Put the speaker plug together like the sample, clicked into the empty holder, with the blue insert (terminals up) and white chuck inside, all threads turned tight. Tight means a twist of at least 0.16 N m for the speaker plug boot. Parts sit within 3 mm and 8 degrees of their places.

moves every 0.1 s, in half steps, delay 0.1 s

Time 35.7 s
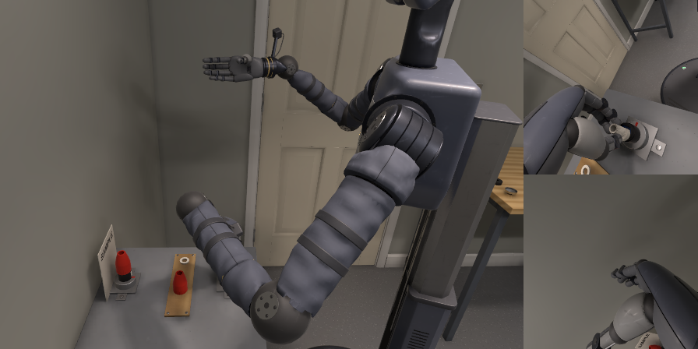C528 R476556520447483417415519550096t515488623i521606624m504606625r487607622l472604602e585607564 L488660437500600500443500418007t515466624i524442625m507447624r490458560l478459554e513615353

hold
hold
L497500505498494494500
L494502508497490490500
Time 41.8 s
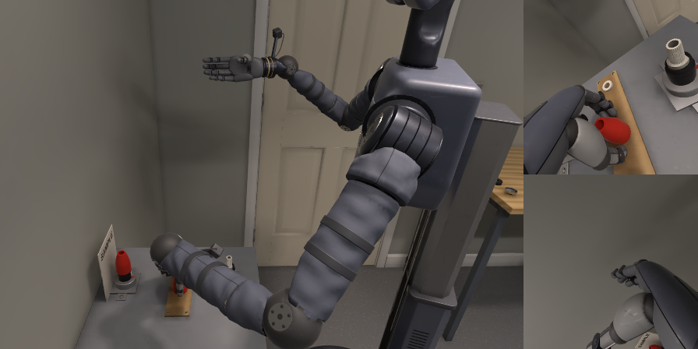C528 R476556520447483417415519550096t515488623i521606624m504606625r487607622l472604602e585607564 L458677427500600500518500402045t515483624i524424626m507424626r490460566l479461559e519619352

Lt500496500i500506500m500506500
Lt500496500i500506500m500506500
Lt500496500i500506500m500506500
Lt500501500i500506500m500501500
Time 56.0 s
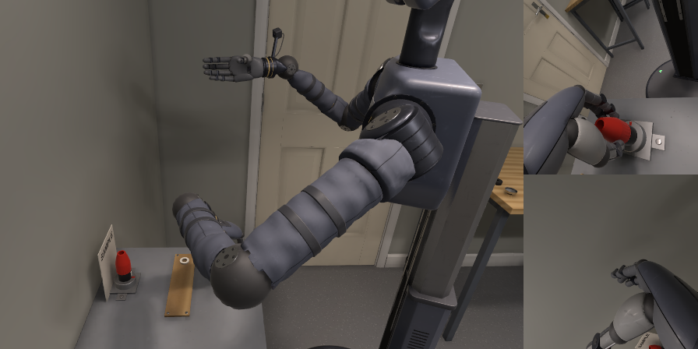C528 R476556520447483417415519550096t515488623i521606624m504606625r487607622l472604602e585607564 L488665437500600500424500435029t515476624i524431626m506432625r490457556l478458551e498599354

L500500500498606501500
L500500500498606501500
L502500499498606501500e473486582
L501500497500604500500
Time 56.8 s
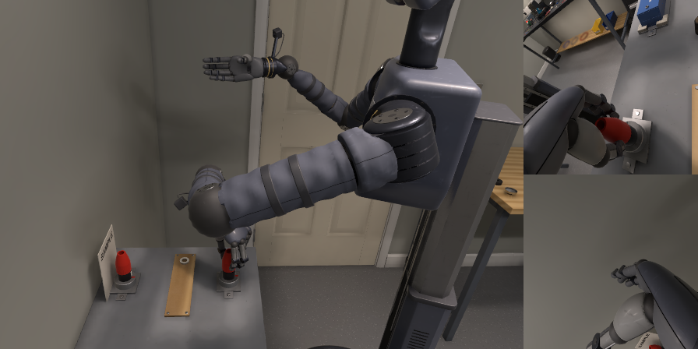C528 R476556520447483417415519550096t515488623i521606624m504606625r487607622l472604602e585607564 L489666437500600500436500577029t515476624i524432626m506432625r490457556l478458551e485592386

hold
hold
Lt502487497i498509497m500506498
Lt501495499i499503499m500502499
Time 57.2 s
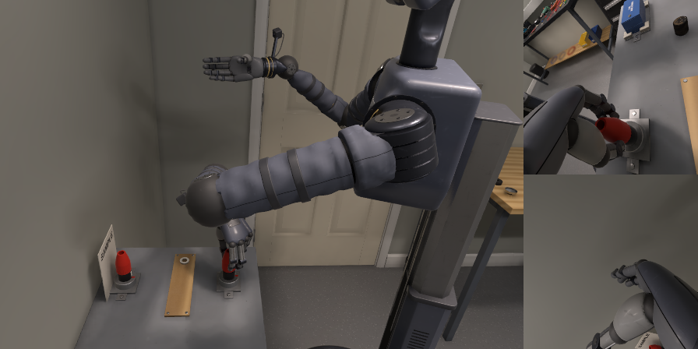C528 R476556520447483417415519550096t515488623i521606624m504606625r487607622l472604602e585607564 L489666437500600500444500583029t515476624i524432626m506432625r490457556l478458551e483589389

Lt500501500i500499500m500499500
Lt500502500i500498500m500498500
Lt500503500i500497500m500497500
Lt500504500i500496500m500496500
Lt500505500i500493500m500494500r500502503l500500502
Lt500503500i500495500r500502506l501502505
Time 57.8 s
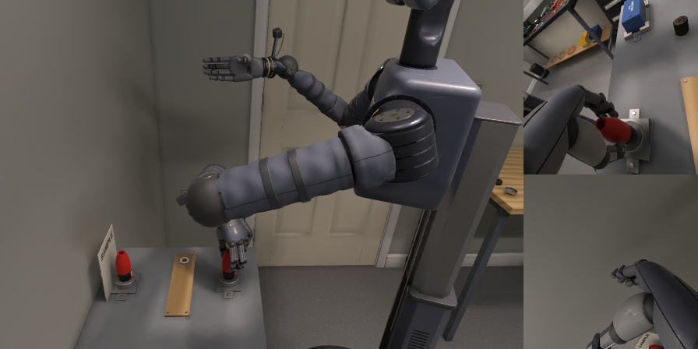C528 R476556520447483417415519550096t515488623i521606624m504606625r487607622l472604602e585607564 L489666437500600500443500582035t515479624i524428626m506429625r490457556l478458551e483589389

Lr500502506l501503506
Lr500500503l500501503
L500500500500496500500r500500502l500500502
L500500500500466500500r500500502l500500502
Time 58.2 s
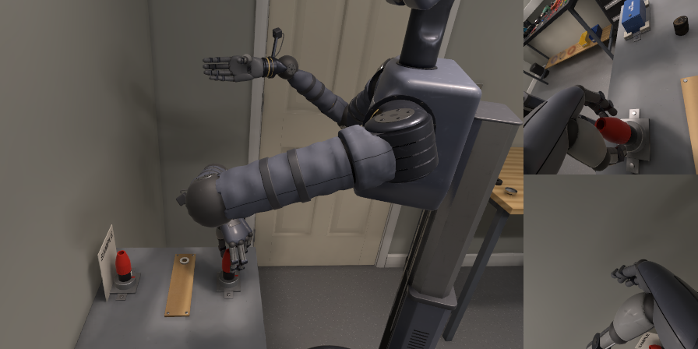C528 R476556520447483417415519550096t515488623i521606624m504606625r487607622l472604602e585607564 L489666437500600500443500582045t515483624i524423626m506424625r490460562l478460556e483589389

L499500498500430500500
L499500498500404500500r500500502e508510447
L499500498500392500500r500500502l501500501
L499500498502386499500
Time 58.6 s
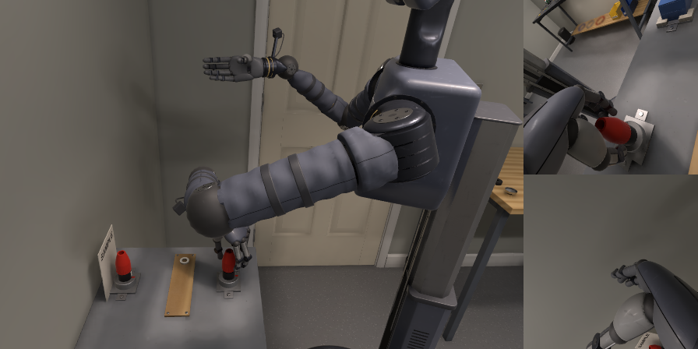C528 R476556520447483417415519550096t515488623i521606624m504606625r487607622l472604602e585607564 L488666437500600500414500550045t515483624i524423626m506424625r490460564l478460558e484591382

L499500498502386499500e524510409
L499498498500386500500l500501501
L501500497500386500500
L501500497503386501500e542496401
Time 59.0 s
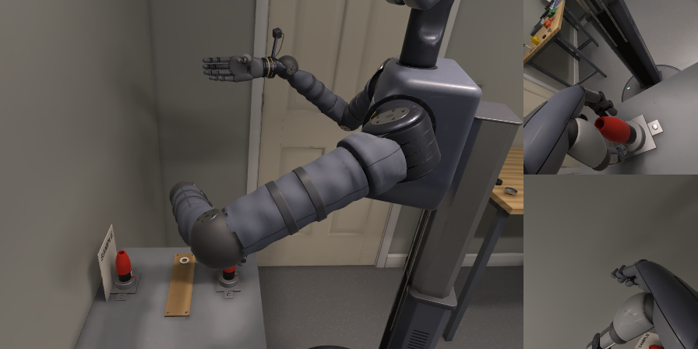C528 R476556520447483417415519550096t515488623i521606624m504606625r487607622l472604602e585607564 L488666437500600499405500470045t515483624i524423626m506424625r490460566l479461559e489593364

L501500497503388501500
L502498499503396501500
L503498501503406501500
L503498501502412499500e548516451
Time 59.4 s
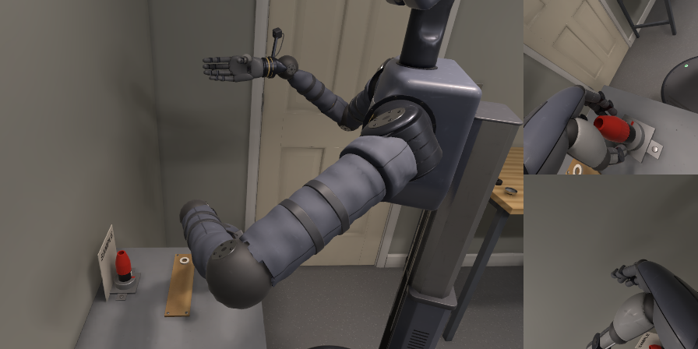C528 R476556520447483417415519550096t515488623i521606624m504606625r487607622l472604602e585607564 L488666437500600499457499410045t515483624i524423626m506424625r490460566l479461560e498591346

L504500501502414499500e567550460
L504500501500414500500e581574472
L502500499501412502500
L499500498501408502500
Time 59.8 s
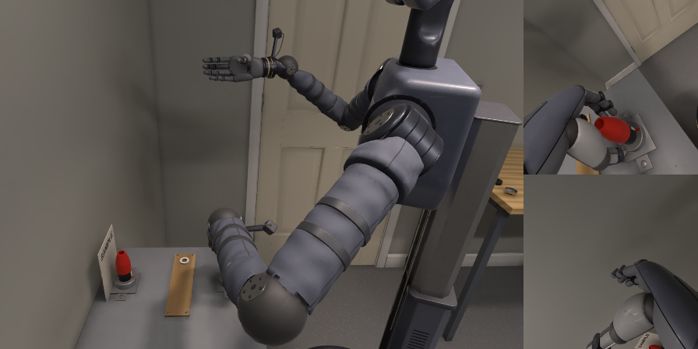C528 R476556520447483417415519550096t515488623i521606624m504606625r487607622l472604602e585607564 L489666437501600500519500402045t515483624i524423626m506424625r490460566l479461560e511600338

L500500500501402502500
L501500502498394501500
L501500502498388501500
L501500502498386501500
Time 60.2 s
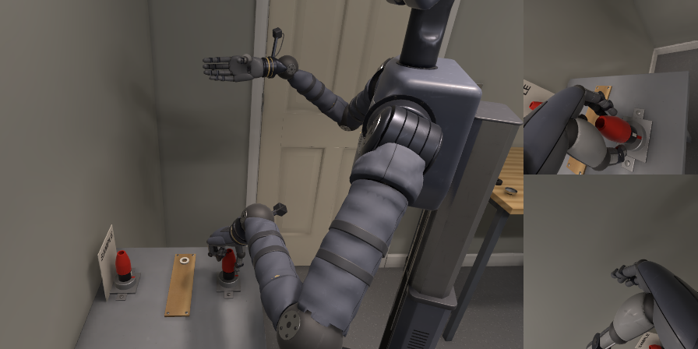C528 R476556520447483417415519550096t515488623i521606624m504606625r487607622l472604602e585607564 L488666437500600500578500438045t515483624i524423626m506424625r490460566l479461560e525615342

L503500501498384501500
L503500501498384501500
L504502501498388501500e542554632
L505502503497402499500
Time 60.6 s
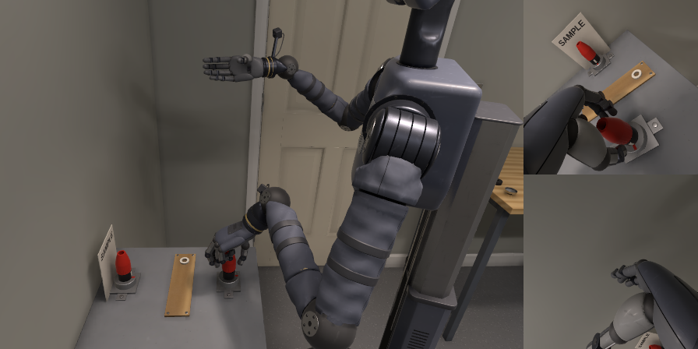C528 R476556520447483417415519550096t515488623i521606624m504606625r487607622l472604602e585607564 L488665437500600501599500516045t515483624i524423626m506424625r490460566l479461560e538633365

L503500503497418499500e547528617
L503500501497448499500e552518591
L504500501497478499500
hold
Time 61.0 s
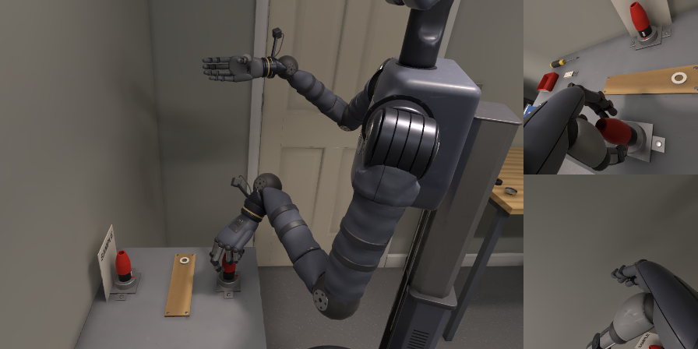C528 R475556520447483417415519550096t515488623i521606624m504606625r487607622l472604602e585607564 L488665437500600501573500568045t515483624i524423626m506424625r490460566l479461560e547639387

L500500500
Lt500498500i500503499m500502500
Lt500495500i500506499m500504500
Li500505500m500504500
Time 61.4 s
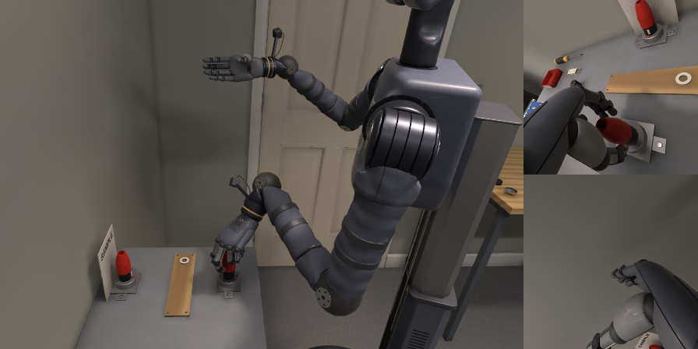C528 R476556520447483417415519550096t515488623i521606624m504606625r487607622l472604602e585607564 L489665437500600500571500570044t515483624i524423625m506424625r490460566l479461560e548640388

Lt500496500i500504500m501504500
Lt500497500i500504500m501504500
Lt500497500i500504500m500504500
Lt500501500i500499500m500504500
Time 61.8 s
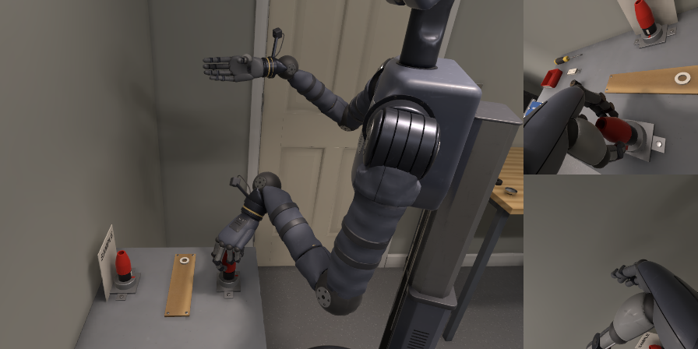C528 R476556520447483417415519550096t515488623i521606624m504606625r487607622l472604602e585607564 L489665437500600500572500570034t515478624i524429625m507429625r490460566l479461560e548640388

Lm500502500
Lt500494499i499503499l500500499
Lt501488498i499506499m500504498r500500497l501500497
L500500500500502500500t501492499i499504500m500503499
L500500500500526500500t501492499i500504500m500504499r500500497l501499497
L499500498500558500500t501490498i500505499m500505498r500500497l501500497
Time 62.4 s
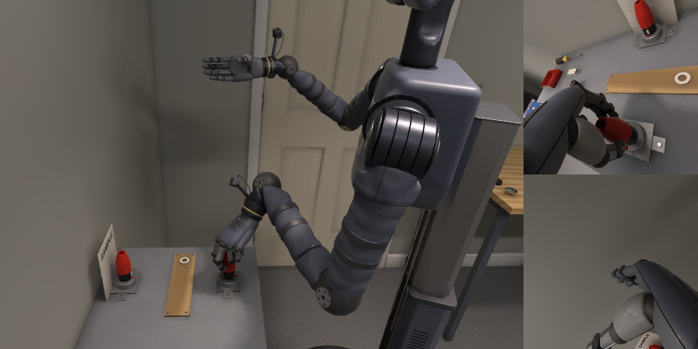C528 R476556520447483417415519550096t515488623i521606624m504606625r487607622l472604602e585607564 L489665437500600500572500569031t515477624i524430625m507431625r490460564l479461557e547640388

L499500498500584500500t501489498i500506499l500500498
L499500498502598499500t500488497i499507498m500506498r500500497l500500498e470470379
L500500500502606499500t500488498r499500497l500500498
L500500500500606500500t500487497l500499498
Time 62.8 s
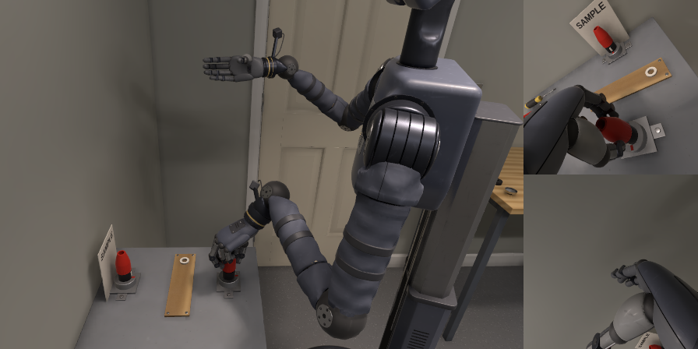C528 R476556520447483417415519550096t515488623i521606624m504606625r487607622l472604602e585607564 L489665437500600500598500521030t515476624i524431625m507432625r491460560l479461554e544636370

L500500500500606500500t500486497i499508498m499507498r500499498l500499498e440430389
L500500500502606499500t501484496i499509498m499508497r500499498
L500500500501606497500i499510498l500499499
L500500500501604497500t501484496r500499499
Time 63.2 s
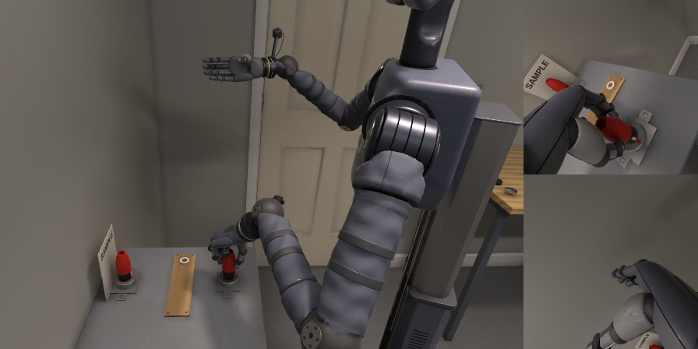C528 R476556520447483417415519550096t515488623i521606624m504606625r487607622l472604602e585607564 L488666437499600499584500446030t515476624i524431625m506432625r490459557l479460552e532622346

L502500499501598497500l500499499
L502500499502592499500
L502500499502592499500r499498499e428436504
L502500499499594498500e419436523
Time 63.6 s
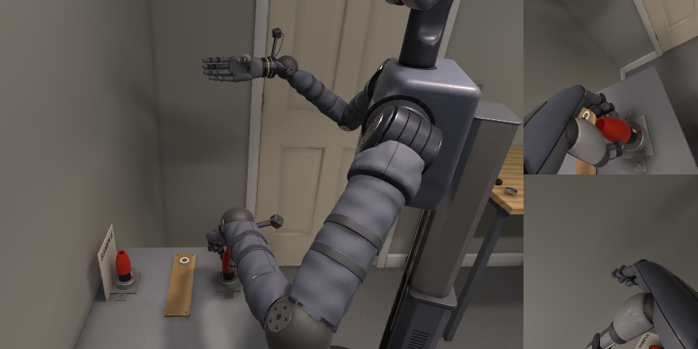C528 R475556520447483417415519550096t515488623i521606624m504606625r487607622l472604602e585607564 L488666437500600500527500404029t514476624i524431625m506432625r490459557l478459551e517606338

L500500500499596498500
L499500498499600498500
L502500499499606498500t502485497m500508498e448500569
L502500499498608501500
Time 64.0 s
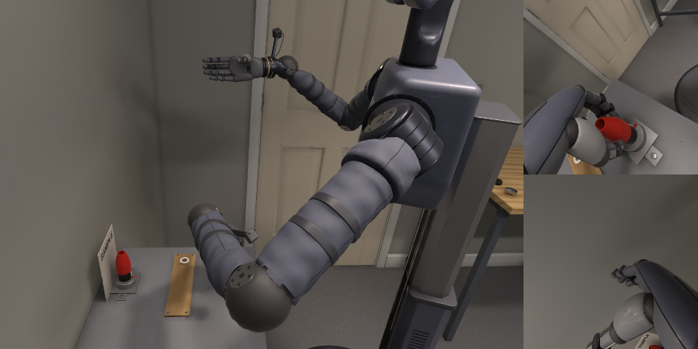C528 R476556520447483417415519550096t515488623i521606624m504606625r487607622l472604602e585607564 L488666437500600500459500409029t514475624i524430625m506432625r490457556l478458551e503598345

L502500499498608501500
L501500497500606500500t502489498i499507499m501506499
L501500497500606500500
L501502497498606501500e465488589
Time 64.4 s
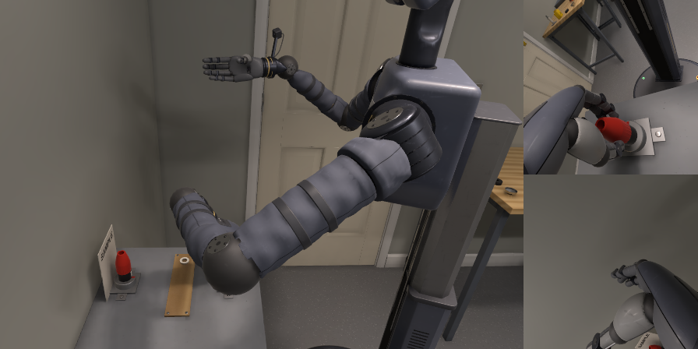C528 R475556520447483417415520550096t515488623i521606624m504606625r487607622l472604602e585607564 L488666437500600501406500465030t514476624i524431625m506432625r490457556l478458551e493599362

L499502498498606501500i499507498m500505498
L499500498498606501500t502487497
L499500498498602501500m500505498
L499500498500594500500t502488497e478466557
